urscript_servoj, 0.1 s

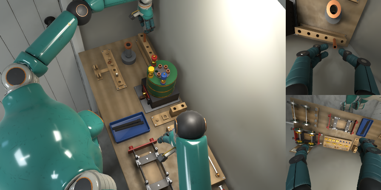R joints 126 98 -73 120 128 -109 -34, 295 -302 405, 1 -1 -100, 0 100 -1, 126, tips 0 -75 146, 12 74 147, -12 74 147. L joints 109 45 -116 38 -52 78 94, 649 316 184, 4 1 -100, 7 100 1, 26, tips 0 22 145, 12 -21 146, -12 -21 147. Torso joints 472. Base. Camera 30 -445 1277, 31 38 -87, 80 -61 2
servoj([2.1966, 1.7156, -1.2769, 2.1028, 2.2421, -1.9030, -0.5894]) # right
rq_move(0) # right
set_thumb([0.000, -0.075, 0.146]) # right
set_index([0.012, 0.074, 0.147]) # right
set_middle([-0.012, 0.074, 0.147]) # right
servoj([1.8983, 0.7827, -2.0194, 0.6552, -0.9074, 1.3609, 1.6326]) # left
rq_move(203) # left
set_thumb([0.000, 0.022, 0.145]) # left
set_index([0.012, -0.021, 0.146]) # left
set_middle([-0.012, -0.021, 0.147]) # left
set_torso([0.472])
set_base([0.000, 0.000, 0.0000])

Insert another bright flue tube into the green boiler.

servoj([2.1955, 1.7157, -1.2777, 2.1031, 2.2420, -1.9024, -0.5901]) # right
servoj([1.8731, 0.7635, -2.0175, 0.6017, -0.9133, 1.3635, 1.5886]) # left
rq_move(204) # left
